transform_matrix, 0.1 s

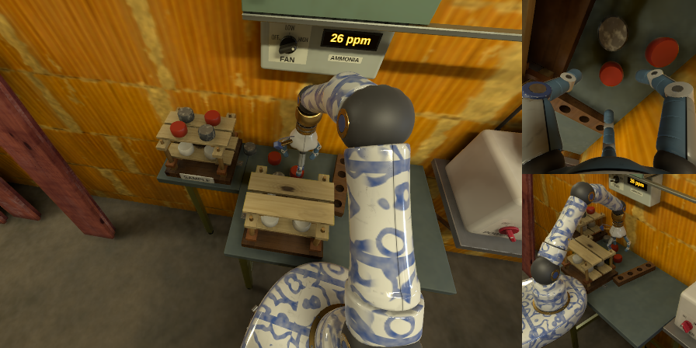R 544 205 894, -3 0 -100, 98 20 -3, 87, tips 0 -52 147, 44 26 146, -44 25 147. Base. Head 18 55. Camera 9 173 1556, 55 17 -82, 30 -95 0
matrix: -0.196 0.980 -0.026 0.544 0.981 0.196 -0.002 0.205 0.003 -0.026 -1.000 0.894; gripper: 0.087; thumb: 0.000 -0.052 0.147; index: 0.044 0.026 0.146; middle: -0.044 0.025 0.147
base: 0.000 0.000 0.000
head: 0.308 0.959

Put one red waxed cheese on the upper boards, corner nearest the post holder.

matrix: -0.201 0.979 -0.010 0.547 0.980 0.201 0.004 0.205 0.006 -0.009 -1.000 0.861
